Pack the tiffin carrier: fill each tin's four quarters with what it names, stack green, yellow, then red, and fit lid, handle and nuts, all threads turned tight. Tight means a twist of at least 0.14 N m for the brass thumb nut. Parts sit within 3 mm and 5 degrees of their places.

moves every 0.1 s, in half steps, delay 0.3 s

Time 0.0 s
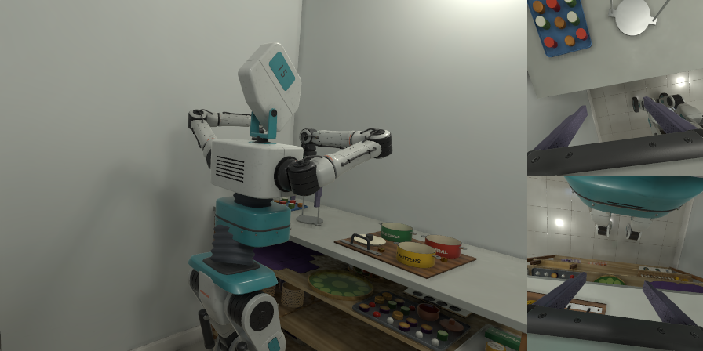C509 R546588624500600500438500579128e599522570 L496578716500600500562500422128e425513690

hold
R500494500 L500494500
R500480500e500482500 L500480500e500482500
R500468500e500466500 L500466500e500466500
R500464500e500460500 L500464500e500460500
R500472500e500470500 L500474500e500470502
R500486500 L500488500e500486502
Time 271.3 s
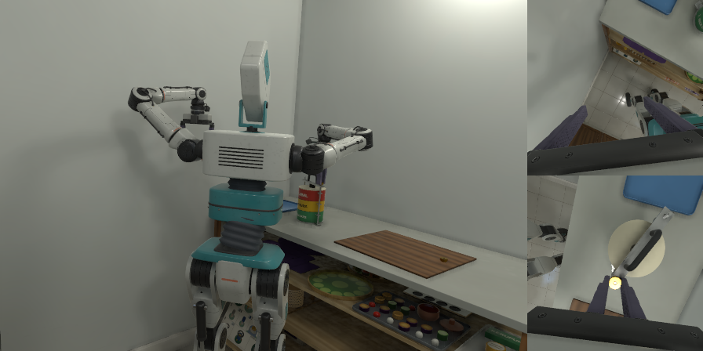C509 R577583718500600500573499568025e605522648 L423549703500600500597500476128e372494648

R500502498500612500500e496486499
R500502498500612502500
R500502498500612502500
R499502498500612500500
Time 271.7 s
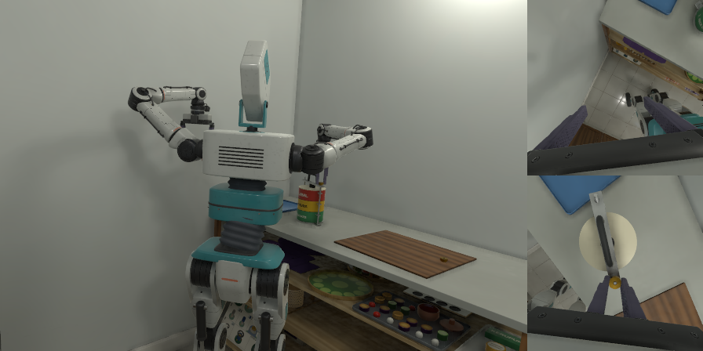C509 R577583718501600500599499489025e605520647 L423549703500600500597500476128e372494648

R499502498500612500500
R499502498500610502500e494484499
R499502498500610500500
R499502498500604500511
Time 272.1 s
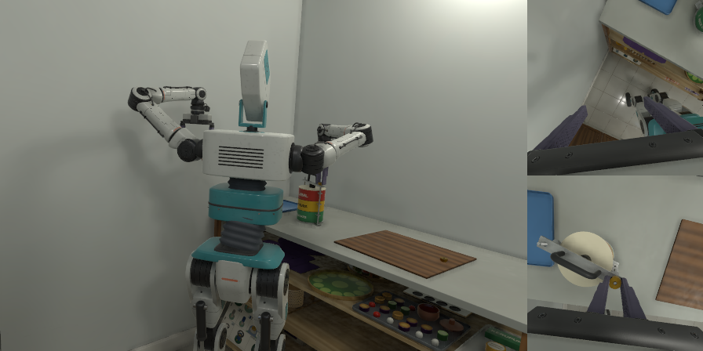C509 R577583718501600500556500417025e604518647 L423550703500600500597500476128e372494648

R498502500500564500500
R498502500500522500500
hold
R500500500
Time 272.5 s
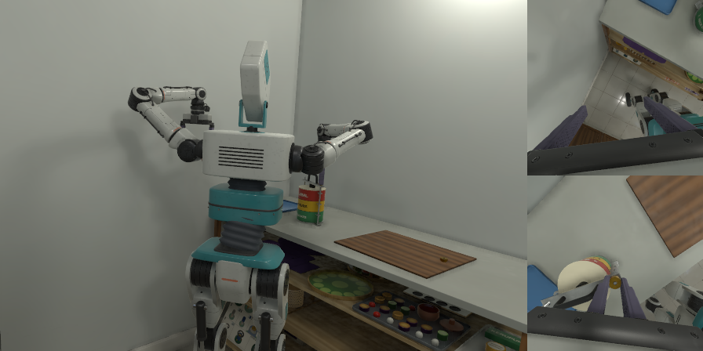C509 R577583718501600500486500401025e603515647 L423550703500600500597500476128e372494648

hold
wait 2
R500500500500452500500
R500500500500406500500
R500500500500390500500
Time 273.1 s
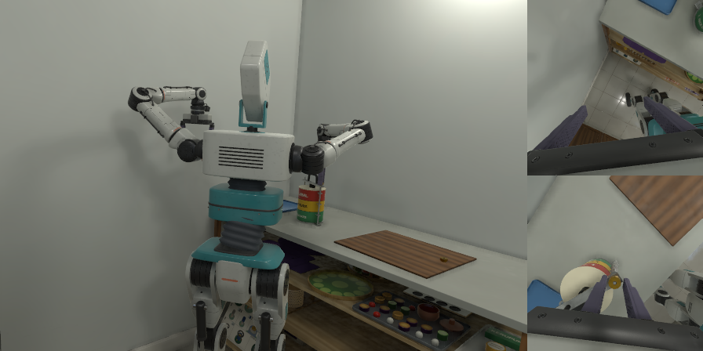C509 R577583717501600500468500405036e603514647 L423549702500600500597500476128e372494648

R500500500500388500500
R500500500500388500500
R502500500500388500500e501506502
R500500500500388500500
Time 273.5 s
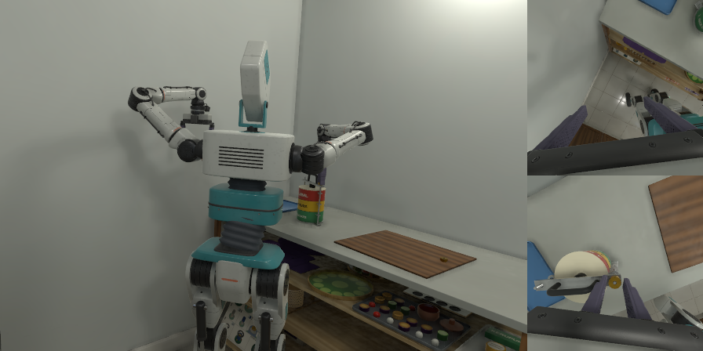C509 R577583717500600500524500403036e604517647 L423549702500600500597500476128e372494648

R500500500500390500500
R500502500500390500500
R500500500500388500500
R500500500500388500500
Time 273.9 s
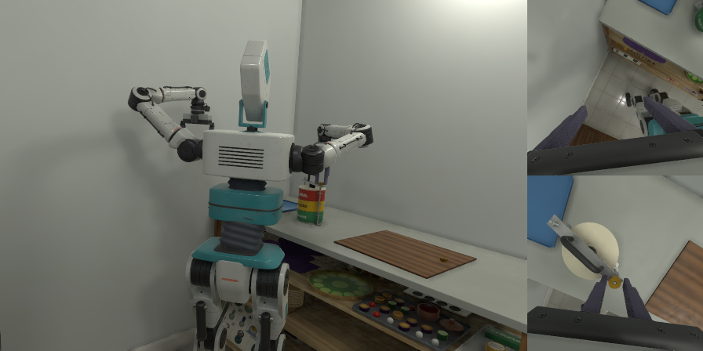C509 R577583717500600500589500455036e605519647 L423549702500600500597500476128e372494648

R500500500500388500500e500502502
R500500500500388500500
R500500500500388500500
R500500500500390500500
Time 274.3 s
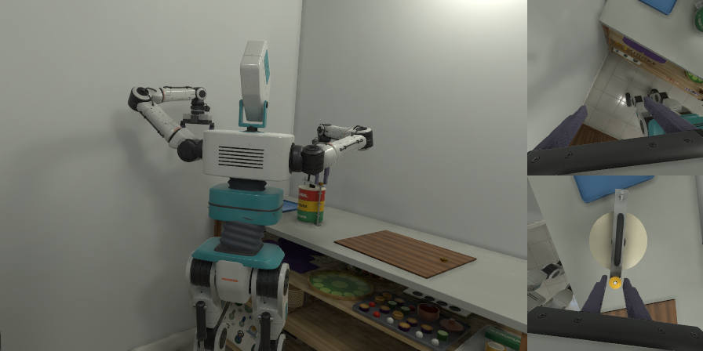C509 R577583717500600500593500538036e605522648 L423549702500600500597500476128e372494648

R500500500500390500500
R500500500500388500500
R500500500500388500500e500502502
R500500500498388500500
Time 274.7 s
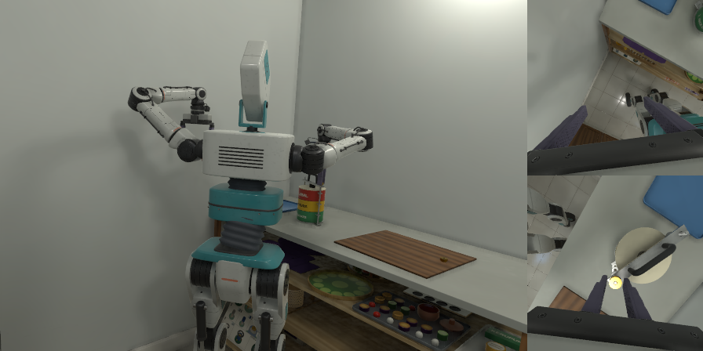C509 R577583717500600500542500591036e606523648 L423549702500600500597500476128e372494648

R500500500500388500500
R500502500500390500500
R500500500500398500464
R500500500500436500500
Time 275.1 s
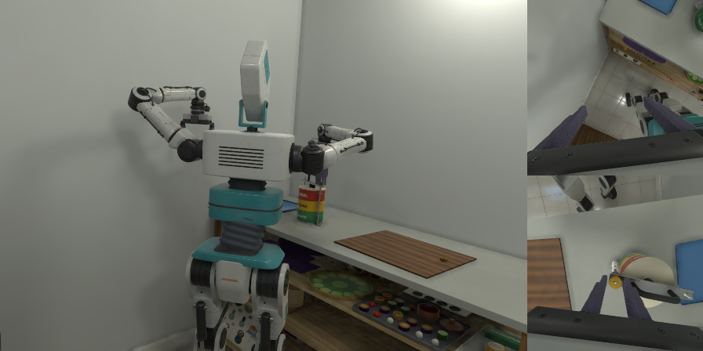C509 R577583717500600500449500586036e606524648 L423549702500600500597500476128e372494648

R500500500500478500500
hold
hold
hold
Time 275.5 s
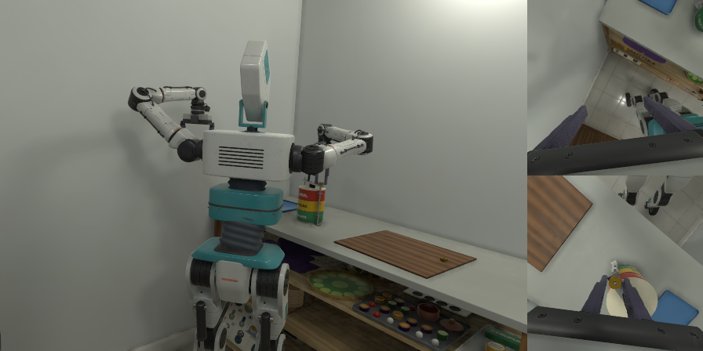C509 R577583717500600500406500534036e606526648 L423549703500600500597500476128e372494648

R500500500500508500500
R500500500500548500500
R500500500500590500500e499488498
R500500500500608500500
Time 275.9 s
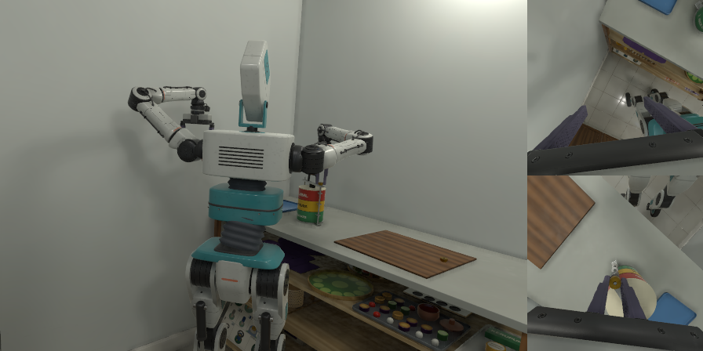C509 R577583717500600500406500533025e606526648 L423549703500600500597500476128e372494648

R500500500500610500500
R500500500500610500500
R500500500500612500500
R500500498500612500500e498488500
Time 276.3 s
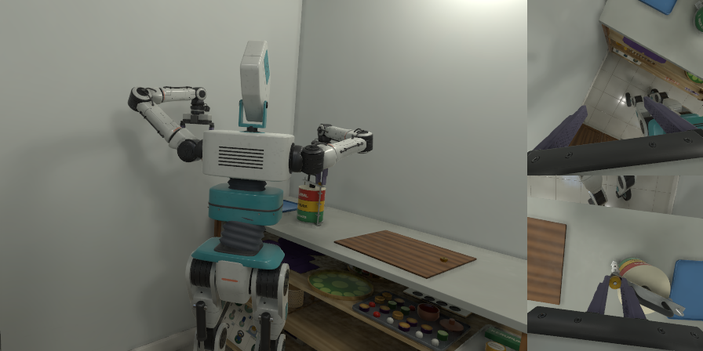C509 R577583717500600500447500585025e606525648 L423550702500600500597500476128e372494648

R500500498500612500500
R500500498500612500500
R500500498500612500500
R500500498500612500500
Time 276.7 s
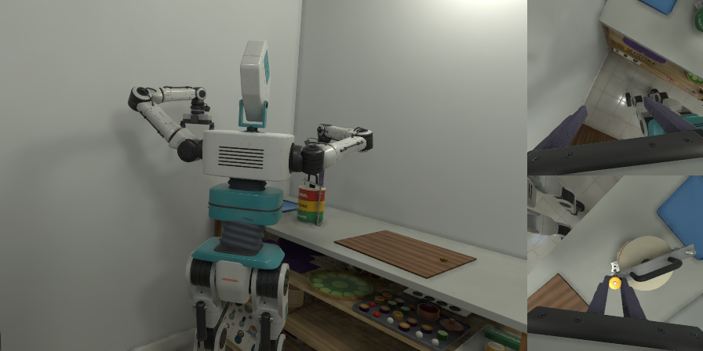C509 R577583718500600500529500596025e606523648 L423549703500600500597500476128e372494648

R500500498500612500500e496486499
R500500498500612500500
R500500498500612500500
R500500498500610500500
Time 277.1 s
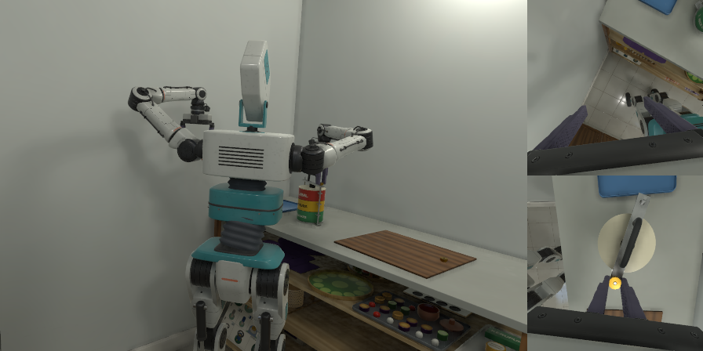C509 R577583718501600500591499541025e605522648 L423550703500600500597500476128e372494648

R500500498500610500500
R500500498500612500500e497486497
R499500498500612500500
R499500498500612500500
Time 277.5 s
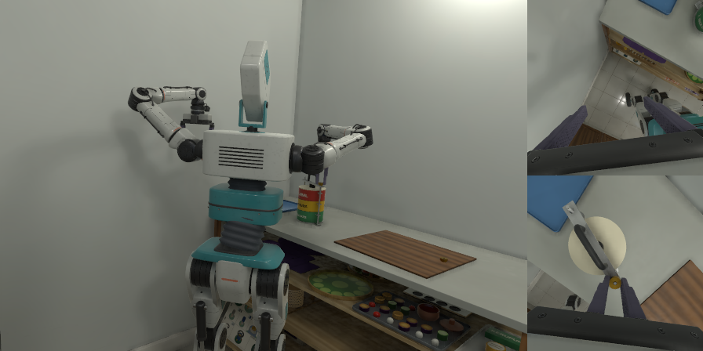C509 R577583718501600500591499458025e605519648 L423550703500600500597500476128e372494648

R499500498500612500500
R499500498500612500500
R499500498500604500511e497486497
R498500500500564500500
